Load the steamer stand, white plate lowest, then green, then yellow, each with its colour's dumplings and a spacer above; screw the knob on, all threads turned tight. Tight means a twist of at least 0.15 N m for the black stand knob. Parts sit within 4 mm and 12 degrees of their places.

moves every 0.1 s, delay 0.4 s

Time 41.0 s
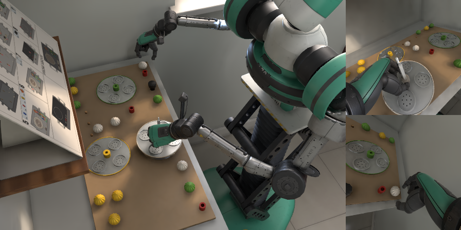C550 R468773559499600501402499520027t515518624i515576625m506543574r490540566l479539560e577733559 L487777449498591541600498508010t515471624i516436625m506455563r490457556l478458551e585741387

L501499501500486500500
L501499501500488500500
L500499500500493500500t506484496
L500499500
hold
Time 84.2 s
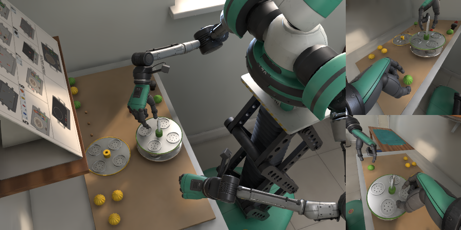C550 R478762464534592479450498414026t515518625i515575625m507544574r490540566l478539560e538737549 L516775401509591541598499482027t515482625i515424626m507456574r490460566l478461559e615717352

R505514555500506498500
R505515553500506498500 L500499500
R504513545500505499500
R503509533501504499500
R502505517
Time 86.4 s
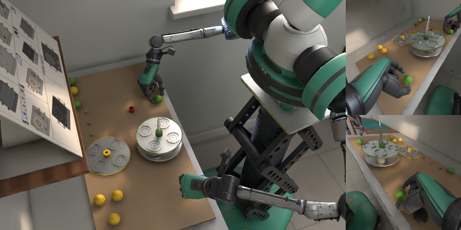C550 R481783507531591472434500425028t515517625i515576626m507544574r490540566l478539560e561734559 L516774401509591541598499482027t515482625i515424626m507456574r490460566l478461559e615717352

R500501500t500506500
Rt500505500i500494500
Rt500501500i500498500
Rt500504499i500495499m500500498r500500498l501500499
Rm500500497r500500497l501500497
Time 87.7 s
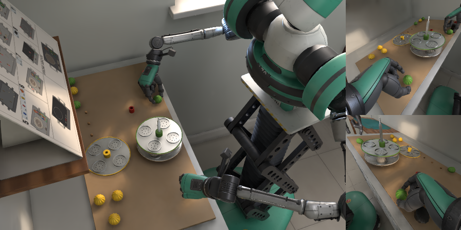C550 R481783507531591472434500425017t515524624i515570626m507544569r490541561l479540555e561734559 L516774401509591541598499482027t515482625i515424626m507456574r490460566l478461559e615717352

R505476473
R506479462
R507480456
R508479453
R509480453
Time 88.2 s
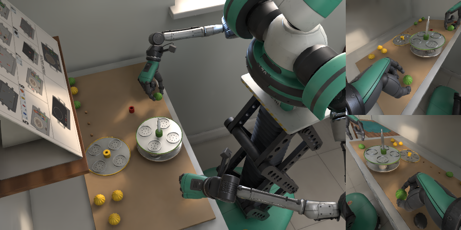C550 R483772498531591472434500425017t515524624i516569626m507544569r490541561l479540555e561734560 L516774401509591541598499482027t515482625i515424626m507456574r490460566l478461559e615717352

R509482453
R508485454e484510482
R507491461e487510482
R505496471
R503500485
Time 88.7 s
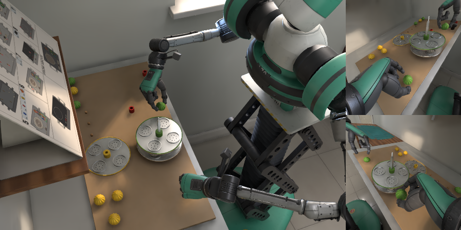C550 R487764476531591473434500425017t515525624i516569626m507544569r490541561l479540555e554736556 L516774401509591541598499482027t515482625i515424626m507456574r490460566l478461559e615717352

hold
hold
hold
hold
hold
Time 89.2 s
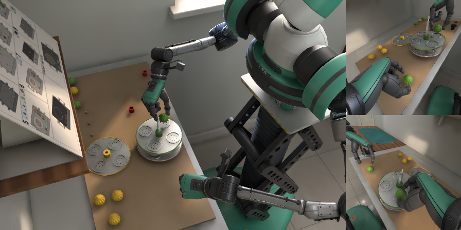C550 R489761464532591472434500425017t515525624i516569626m507544569r490541561l479540555e549740550 L516774401509591541598499482027t515482625i515424626m507456574r490460566l478461559e615717352

hold
Rt502504499i500496499
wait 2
R500510500
R500520500t499503500i500497500
R500516501t500501500i500499500
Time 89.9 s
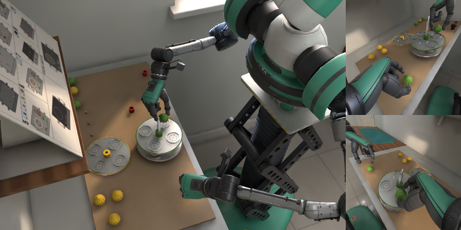C550 R489761464531591472434500425017t516525624i515569625m507544569r490541561l479540555e549740550 L516774401509591541598499482027t515482625i515424626m507456574r490460566l478461559e615717352

R500505501t500499500i500501500
Rt500499500i500501500
R500500500t500498500i500502500
Rt500497500i500503500
Rt500495500i500506500m500500501r500500501l500500501
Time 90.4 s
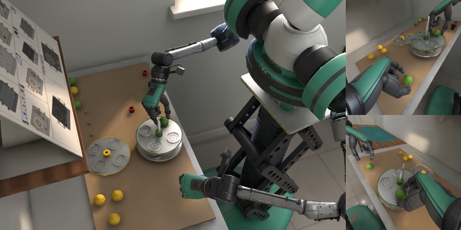C550 R489767464532591472434500425018t516524624i515570626m507544568r490541561l479540555e551740550 L516774401509591541598499482027t515482625i515424626m507456574r490460566l478461559e615717352

Ri500506500m500500503r500500502l500500502
Rt499497500i500503500m500500504
Rm500500504r500500502l500500502
Rr500500502l500500502
Rr500500502
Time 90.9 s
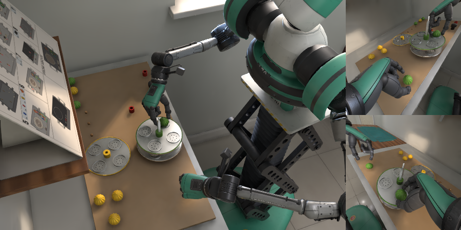C550 R489767464531591472434500425024t516520624i515575626m507544569r490541562l478540556e551740550 L516774401509591541598499482027t515482625i515424626m507456574r490460566l478461559e615717352

hold
Rr500499501
Rr500499501l501499501
R499498501
R496490504
R491482508501502501500m499500501
R482485512503505501500
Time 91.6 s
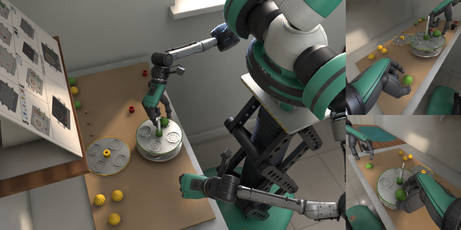C550 R489767464531591472434500425027t515518624i515576626m507543574r490540566l479539559e551740550 L516774401509591541598499482027t515482625i515424626m507456574r490460566l478461559e615717352

R473493514504507502500
R463500516505509503500
R456505518506511503500
R452507518506513503500
R452507518506513504500
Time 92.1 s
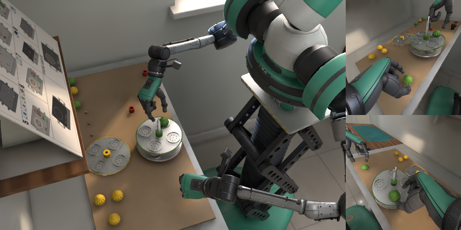C550 R480762469527593474428501430027t515518624i515576626m506543574r490540566l479539560e547739551 L516774401509591541598499482027t515482625i515424626m507456574r490460566l478461559e615717352

R452506519507513504500
R452506519507513504500
R452507518507513504500
R452507518507513504500
R451507518507513504500
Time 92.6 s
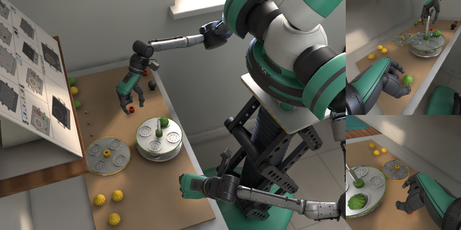C550 R454765480517596479414504449027t515518624i515576626m506543574r490540566l479539560e536737548 L516774401509591541598499482027t515482625i515424626m507456574r490460566l478461559e615717352

R451507518507513504500
R452507518507513504500
R452507517507513504500
R452507517507513504500
R454507517507512504500
